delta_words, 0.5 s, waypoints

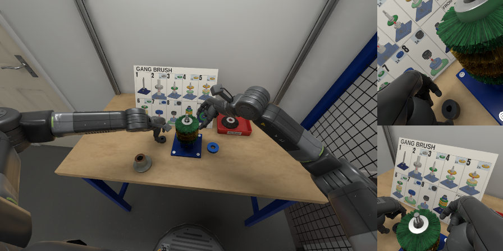R 44 391 401, -55 83 -4, -6 0 100, 42, tips 15 7 124, 15 86 126, 6 44 74, -10 40 65, -22 39 59. L -133 526 431, 0 100 0, -26 0 -96, 30, tips 15 -15 124, 15 -78 125, 7 -44 74, -10 -40 66, -21 -39 59. Base. Head 7 46. Camera 575, 0 73 68, 100 0 0

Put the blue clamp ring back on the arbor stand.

R right 73 down 90 near 14 cw 6t500500500i500500500m500500500r500500501l501500501 L right 1 tipaway 0 open 1t500500500i500500500m500500500r500500500l500500500 B500500500
